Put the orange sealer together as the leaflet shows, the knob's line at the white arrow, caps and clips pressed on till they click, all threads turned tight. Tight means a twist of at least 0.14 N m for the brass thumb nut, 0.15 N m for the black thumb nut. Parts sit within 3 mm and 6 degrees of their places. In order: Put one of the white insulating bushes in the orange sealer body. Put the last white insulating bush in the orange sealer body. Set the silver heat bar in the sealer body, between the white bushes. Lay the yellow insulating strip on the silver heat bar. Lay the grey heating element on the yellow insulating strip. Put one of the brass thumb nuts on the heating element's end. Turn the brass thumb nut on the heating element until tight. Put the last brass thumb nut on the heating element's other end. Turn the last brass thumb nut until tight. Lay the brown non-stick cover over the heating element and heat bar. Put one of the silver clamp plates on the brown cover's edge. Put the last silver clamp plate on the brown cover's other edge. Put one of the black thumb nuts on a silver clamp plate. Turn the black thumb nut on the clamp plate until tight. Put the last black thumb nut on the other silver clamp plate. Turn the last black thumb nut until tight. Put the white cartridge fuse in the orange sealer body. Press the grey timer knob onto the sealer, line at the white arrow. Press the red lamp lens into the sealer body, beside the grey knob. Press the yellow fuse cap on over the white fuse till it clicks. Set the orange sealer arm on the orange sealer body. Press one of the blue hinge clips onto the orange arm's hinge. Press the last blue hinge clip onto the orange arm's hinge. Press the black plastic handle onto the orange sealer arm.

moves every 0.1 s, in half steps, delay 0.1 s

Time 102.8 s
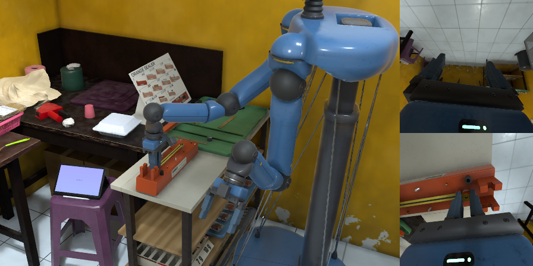C526 R460712600500600500449500414019e530660638 L515700499465583456578500438094e573704572

R499500502500608500500
R499500502500610500500
R499500502500610500500
R499500502500610500500
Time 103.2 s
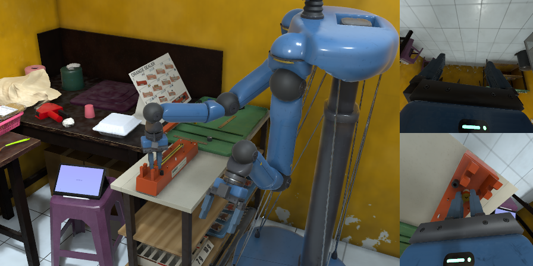C526 R460712600501600500402501480019e530660638 L515700499465583456578500438094e573704572

R499500502500610500500
R499500502500606500500
R499500502500588500500
R499500502500566500500
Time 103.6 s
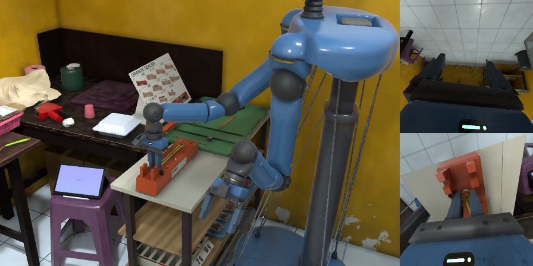C526 R460712600500600500418501557019e530660638 L515700499465583456578500438094e573704572

R499500502500536500500
hold
hold
R499500502500500500510
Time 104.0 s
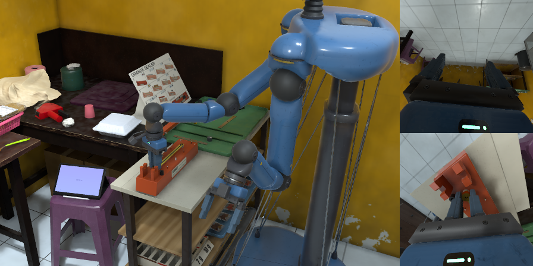C526 R460712600500600500433501574019e530660638 L515700499465583456578500438094e573704572

R499500502500500500509
hold
hold
R502500501500494500500
R503500499500474500500
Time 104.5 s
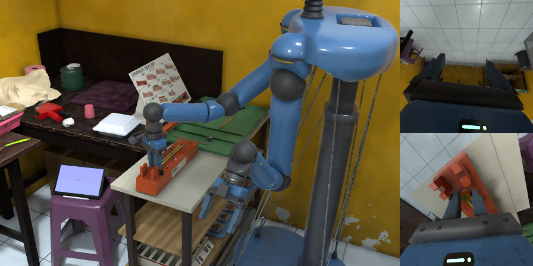C526 R460712601500600500433501574028e530660638 L515700499465583456578500438094e573704572

R501500498500448500500
R500498500500420500500
R500498500500400500500
R500500500500392500500
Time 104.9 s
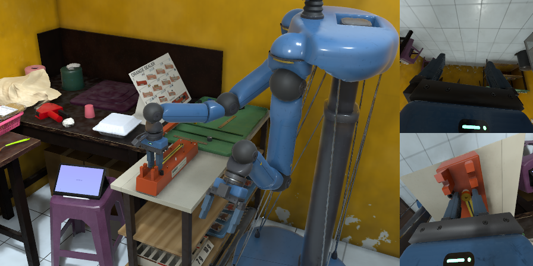C526 R460712601501600500410501544028e530660638 L515700499465583456578500438094e573704572

R500500500500392500500
R500500500500392500500
R500500500500390500500
R500500500500390500500
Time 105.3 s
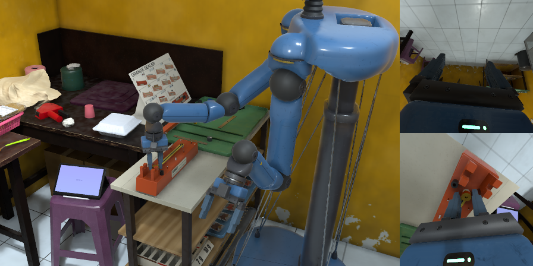C526 R460713601500600500407500463028e530660638 L515700499465583456578500438094e573704572

R502498501500392500500
R502498501500392500500
R500500500500390500500
R500500500500392500500
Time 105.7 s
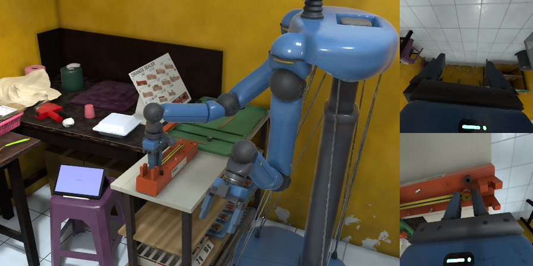C526 R460712601500600500465500406028e530660638 L515700499465583456578500438094e573704572

R500500500500392500500
R500500500500390500500
R500498500500390500500
R500498500500392500500
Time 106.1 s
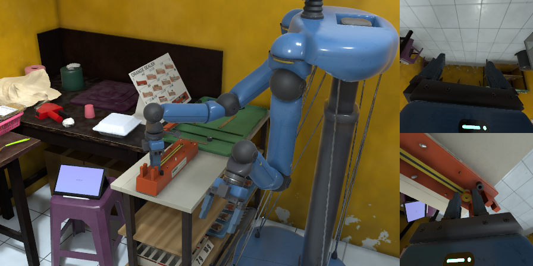C526 R460713601500600500547500412028e530660638 L515700499465583456578500438094e573704572

R500500500500392500500
R500500500500392500500
R500498500500390500500
R500498500500390500500
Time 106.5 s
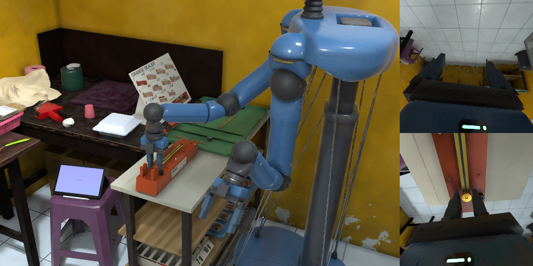C526 R460713601500600500597500475028e530660638 L515700499465583456578500438094e573704572

R500500500500392500500
R502500501500392500500
R502500501499390502500
R500500500499390502500
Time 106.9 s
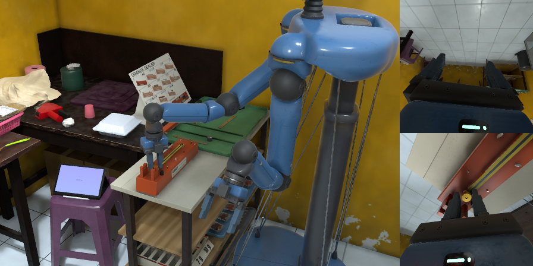C526 R460712601500600500583500556028e530660638 L515700499465583456578500438094e573704572

R500500500500396500500
R500498500500412500500
R500498500500434500472
R500500500500464500500
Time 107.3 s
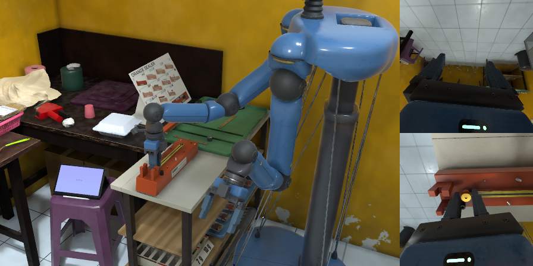C526 R460712601500600499520501598028e530660638 L515700499465583456578500438094e573704572

hold
hold
hold
hold
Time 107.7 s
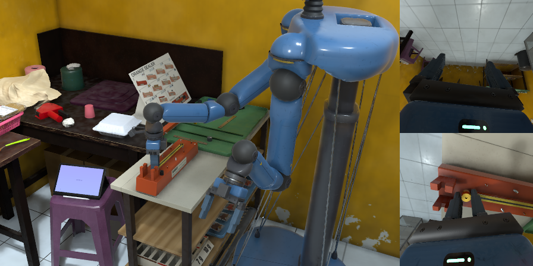C526 R460713600500600499504501600020e530660638 L515700499465583456578500438094e573704572

R502500501500504500500
R502500501500526500500
R502500501500550500500
R500500500500576500500
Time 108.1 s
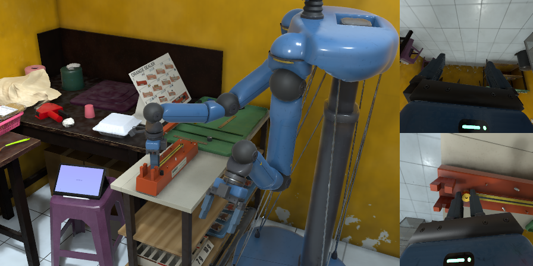C526 R460713600500600499513501599019e530660638 L515700499465583456578500438094e573704572

R500500500500596500500
R500500500500604500500
R500500500500606500500
R500500500500604500500
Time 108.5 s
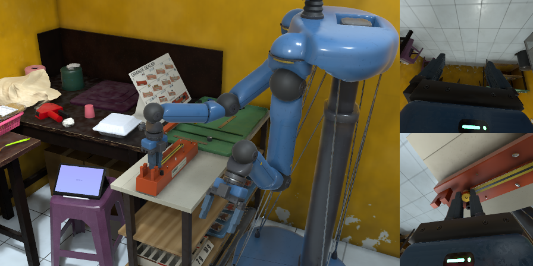C526 R460713600500600499573501569019e530661638 L515700499465583456578500438094e573704572

R500500500500604500500
R500500500500606500500
R500500500500606500500
R500500500500606500500
